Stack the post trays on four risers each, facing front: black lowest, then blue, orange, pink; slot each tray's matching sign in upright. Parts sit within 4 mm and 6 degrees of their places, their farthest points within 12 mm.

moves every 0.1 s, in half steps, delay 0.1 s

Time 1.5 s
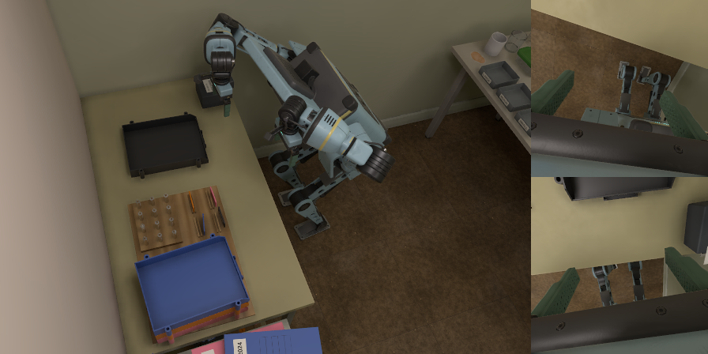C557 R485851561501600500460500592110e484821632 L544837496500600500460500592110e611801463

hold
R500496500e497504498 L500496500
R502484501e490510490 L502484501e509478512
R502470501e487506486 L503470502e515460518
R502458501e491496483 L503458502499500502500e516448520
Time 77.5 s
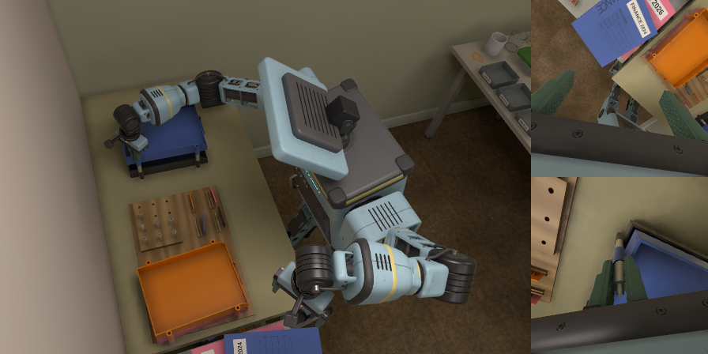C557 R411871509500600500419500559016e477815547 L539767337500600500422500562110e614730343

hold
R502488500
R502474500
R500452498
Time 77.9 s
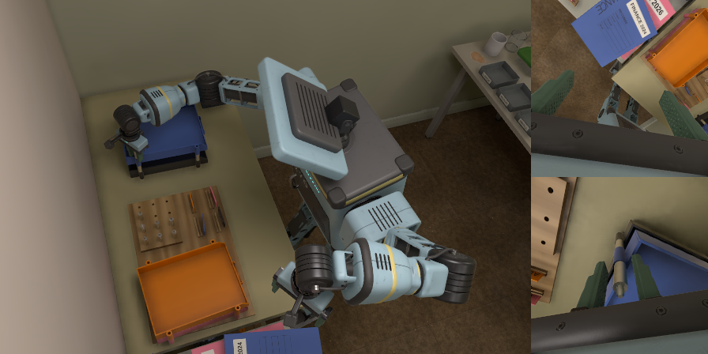C557 R411870509500600500419500559032e477815547 L539767337500600500422500562110e614730343

R499434496
R503438480
R508460457
R511492433500498498500
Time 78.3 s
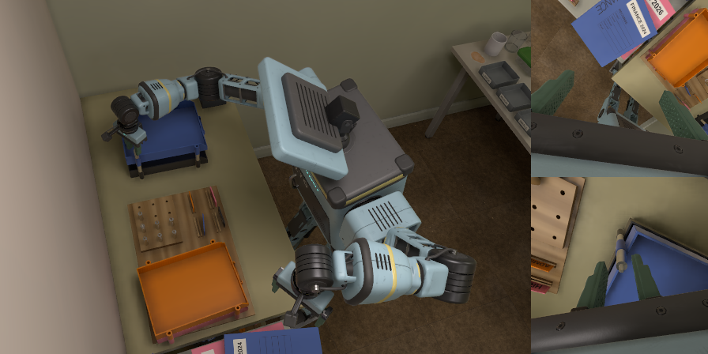C557 R411858507499600500419500559032e476811547 L539767337500600500422500562110e614730343

R511518415
R512538405500496500500
R513548403e487518442
R514552407500498500500
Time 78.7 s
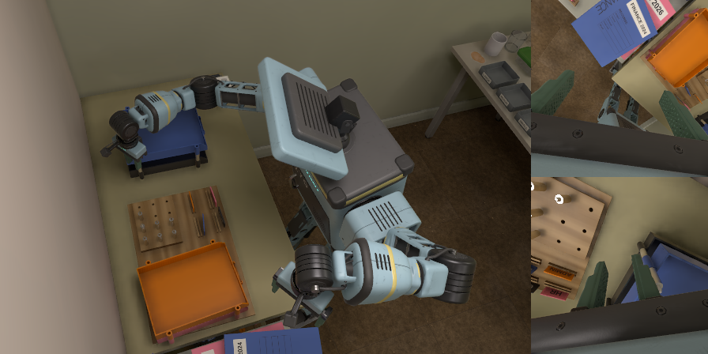C557 R413861489500600500418500557032e472813537 L539767337500600500422500562110e614730343

R514552409500498500500
R513558413500498500500
R511560415500498500500
R509554433
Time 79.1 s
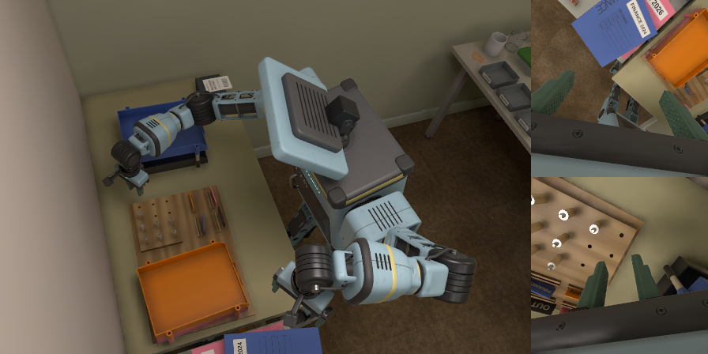C557 R416873470500600500417500556032e471818523 L539767337500600500422500562110e614730343

R505544458
R502528482
R501512492
hold
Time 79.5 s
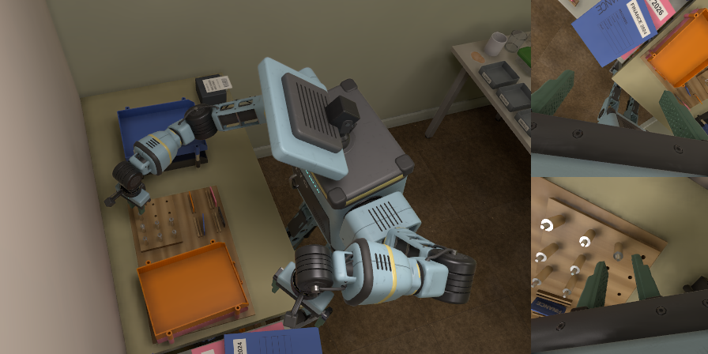C557 R417882459500600500417500556032e471822513 L539767336500600500422500562110e614730343

R500500500
hold
R500510502
R500528500500498502500
R502548498
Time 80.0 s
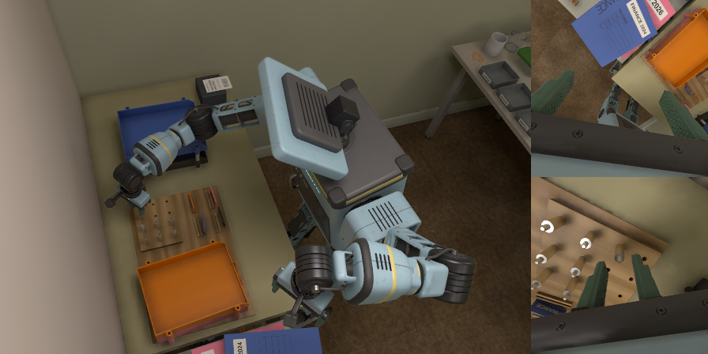C557 R417883459500600500417500556032e472822513 L539767337500600500422500562110e614730343

R502562498
R500560500
R500548500
R500532500
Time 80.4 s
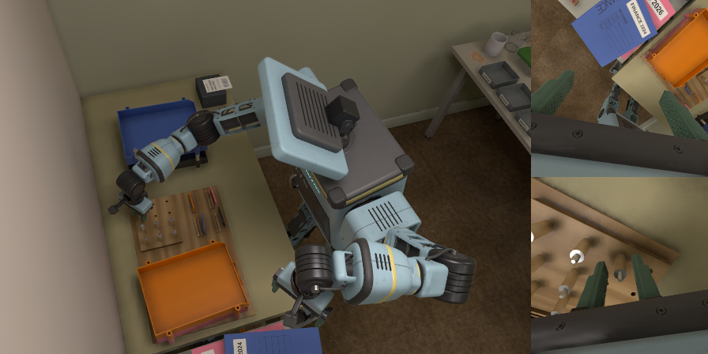C557 R418895459500600500416500555032e474827510 L539767337500600500422500562110e614730343

hold
hold
R500500500500500500468
hold
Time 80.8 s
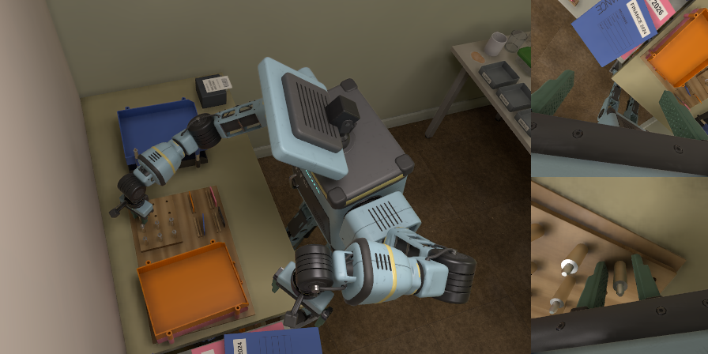C557 R418899459500600500416500555032e474828509 L539767337500600500422500562110e614730343

hold
hold
hold
hold
R500484500
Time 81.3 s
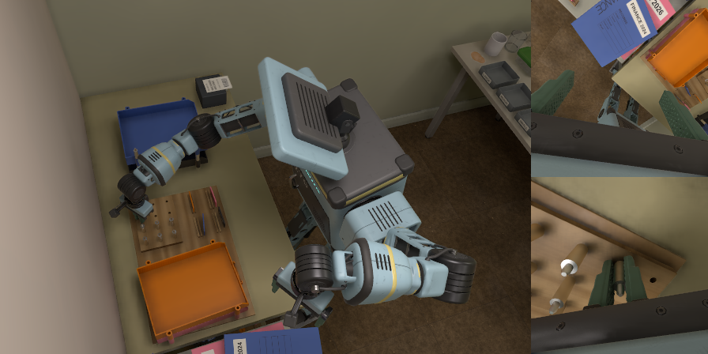C557 R418899459500600500416500555014e474828509 L539767337500600500422500562110e614730343

R502468502
R508452513500502500500
R520446529500504500500e492482561
R536444551500504500500
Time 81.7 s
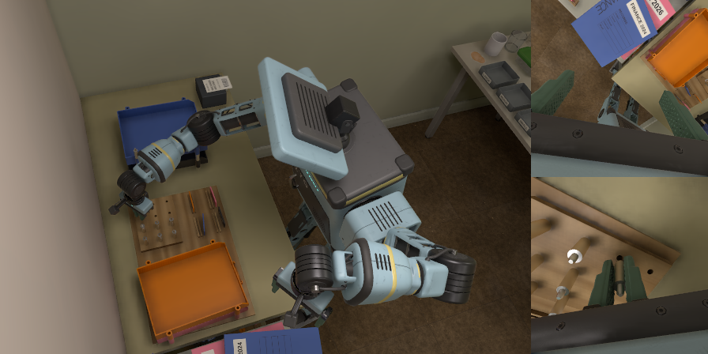C557 R419893460499600500417499555014e474827513 L539767336500600500422500562110e614730343

R548446567500506498500
R554450578500508498500
R556454578498508498500
R556458578500506498500
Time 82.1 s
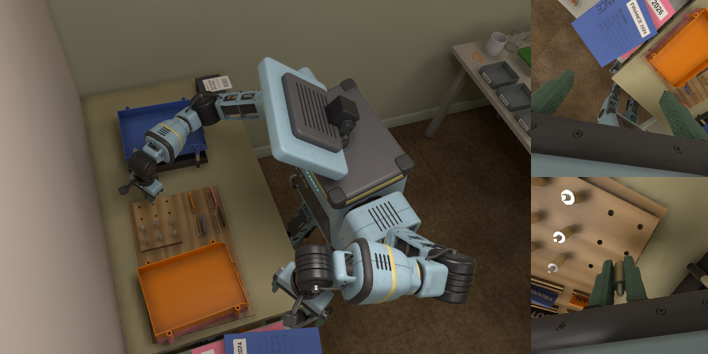C557 R428881473499600500419499559014e475824534 L539767337500600500422500562110e614730343

R556458580500508498500
R556458580500508498500
R558460582500508498500
R558462580500508498500
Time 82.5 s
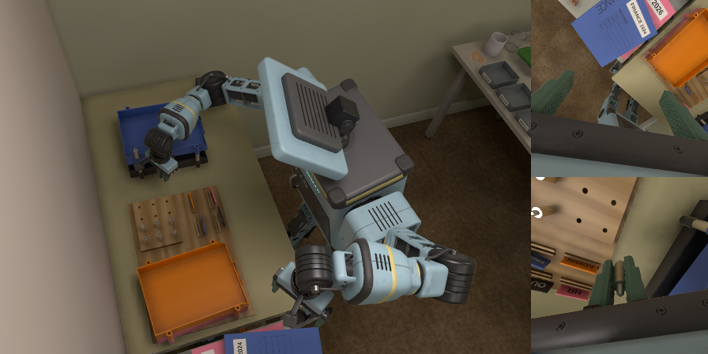C557 R440871490499600500423499563014e482819554 L539767337500600500422500562110e614730343

R558462580500508498500
R558462582500508498500
R558464582498508498500
R556470580498506498500
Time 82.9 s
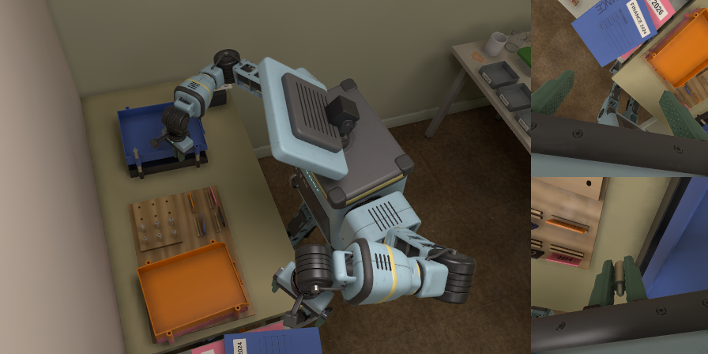C557 R452863507499600500426499568014e493809572 L539767337500600500422500562110e614730343

R553476575500504498500
R539490555500504500500
R524504533
R510506515
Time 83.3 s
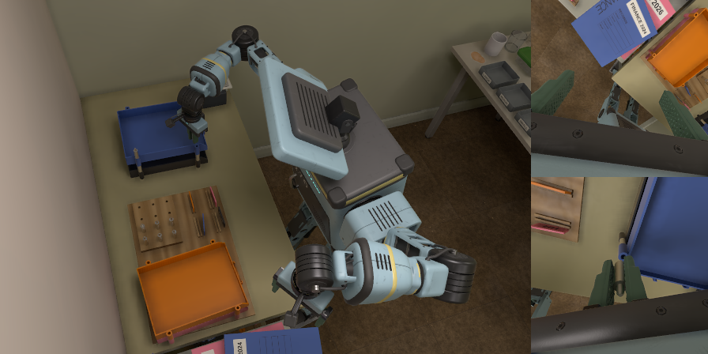C557 R463858523499600500429500570014e507794585 L539767337500600500422500562110e614730343

hold
hold
hold
R498514500
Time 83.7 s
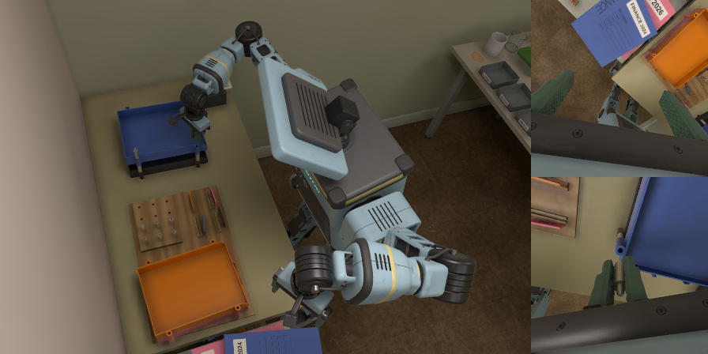C557 R465859524499600500429500571014e509792586 L539767337500600500422500562110e614730343

R498528502
R498536502
R498536500
R500538500
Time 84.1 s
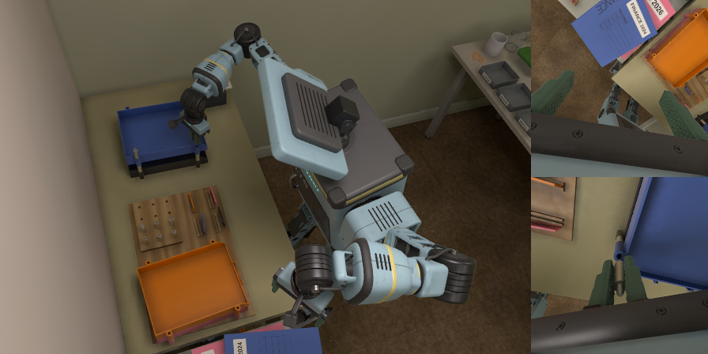C557 R464864525499600500429500571014e509793586 L539767337500600500422500562110e614730343

R500536500
R500526500
R500516500
R500506500
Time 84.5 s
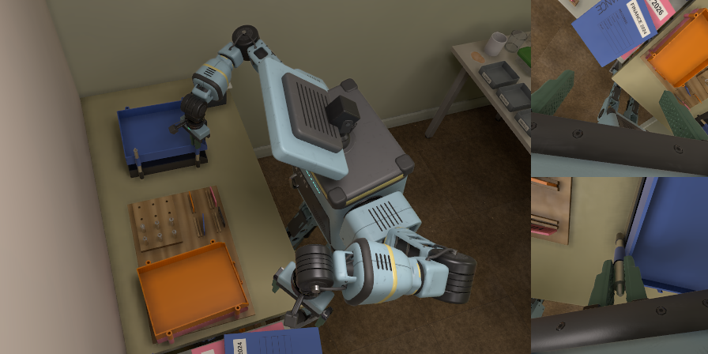C557 R464870525499600500429500571014e508795585 L539767336500600500422500562110e614730343

R500502500
hold
hold
hold
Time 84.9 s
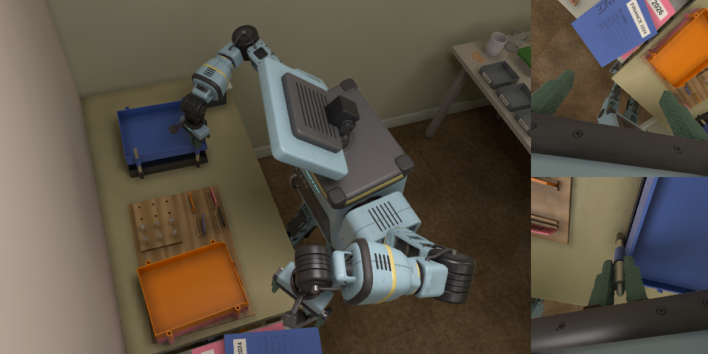C557 R464870525499600500429500571014e507795585 L539767337500600500422500562110e614730343

hold
R500502500500500498518
hold
hold
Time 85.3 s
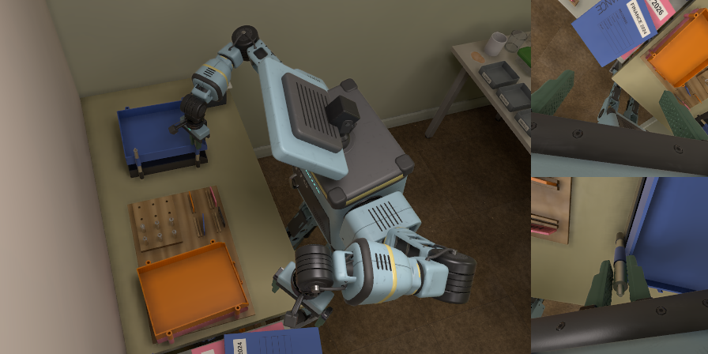C557 R464870525500600500429500571026e507795585 L539767337500600500422500562110e614730343

hold
R500496500
R500480500
R500460500
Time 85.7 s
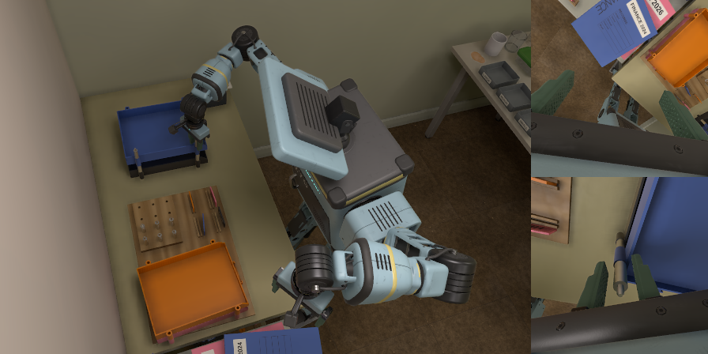C557 R464870525500600500429500571032e507796585 L539767337500600500422500562110e614730343

R499446496
R496446485500498500500
R490466456500494500500
R482492423500490500500e441558458
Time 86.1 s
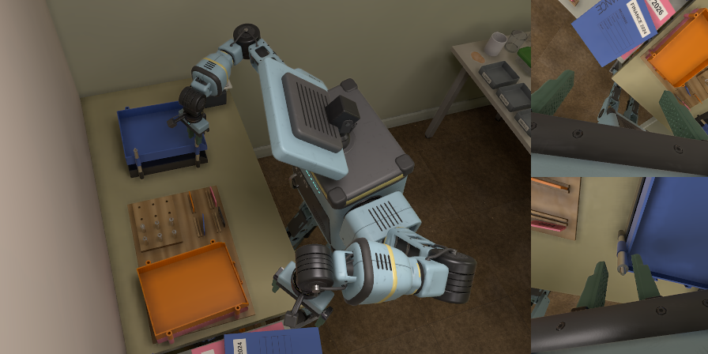C557 R464859522500600500428500570032e508794585 L539767337500600500422500562110e614730343

R474512402500488500500
R471522393500486500500
R471528393500486500500
R473532396500484500500
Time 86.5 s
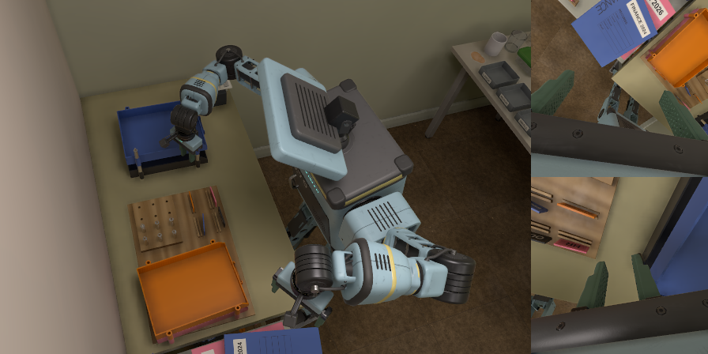C557 R458862501500600500422500563032e493808573 L539767337500600500422500562110e614731343

R473534396500484502500
R473536396500484502500
R473538396502486500500
R475538396500486500500
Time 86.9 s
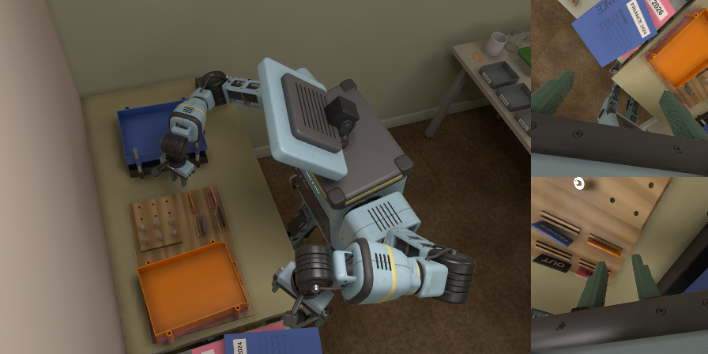C557 R452870479500600500415500553032e481820552 L539767337500600500422500562110e614731343

R475542400500486502500
R476544408500488502500
R483542431500492500500e491512432
R489534460
